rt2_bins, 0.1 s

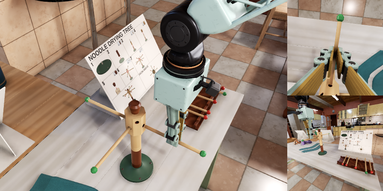R 830 -62 259, 0 0 -100, 2 100 0, 8. Camera 653 400 856, 38 -63 -67, -86 -51 0

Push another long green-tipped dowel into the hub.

0 130 128 128 128 128 128 254
